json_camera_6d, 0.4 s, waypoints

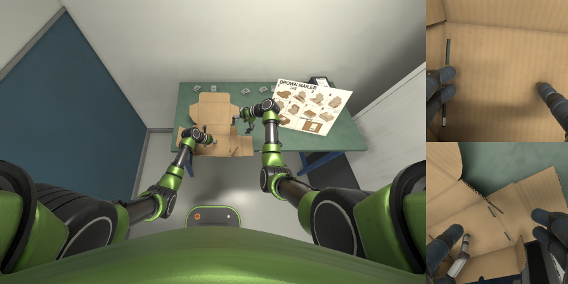R 167 -92 936, -20 46 86, 88 48 -5, 79, tips 0 -48 146, 12 47 146, -12 49 147. L -47 4 1009, -2 17 99, 100 4 2, 94, tips 0 56 145, 12 -54 147, -12 -55 146. Base. Head 0 62. Camera 913, 0 -47 -88
{"right": {"position": [0.167, -0.092, 0.936], "rotation": [0.438, -0.747, 0.501, 0.877, 0.478, -0.054], "gripper": 0.079, "thumb": [0.000, -0.048, 0.146], "index": [0.012, 0.047, 0.146], "middle": [-0.012, 0.049, 0.147]}, "left": {"position": [-0.047, 0.004, 1.009], "rotation": [0.037, -0.985, 0.166, 0.999, 0.040, 0.017], "gripper": 0.094, "thumb": [0.000, 0.056, 0.145], "index": [0.012, -0.054, 0.147], "middle": [-0.012, -0.055, 0.146]}, "base": [0.000, 0.000, 0.000], "head": [0.001, 1.082]}

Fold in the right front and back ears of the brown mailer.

{"right": {"position": [0.150, -0.109, 0.938], "rotation": [0.181, -0.907, 0.381, 0.982, 0.187, -0.020], "gripper": 0.066, "thumb": [0.000, -0.041, 0.146], "index": [0.012, 0.040, 0.146], "middle": [-0.012, 0.041, 0.147]}, "left": {"position": [-0.047, 0.012, 1.021], "rotation": [0.039, -0.985, 0.171, 0.999, 0.042, 0.009], "gripper": 0.078, "thumb": [0.000, 0.057, 0.146], "index": [0.012, -0.054, 0.147], "middle": [-0.012, -0.045, 0.149]}, "base": [0.000, 0.000, 0.000], "head": [0.000, 1.082]}
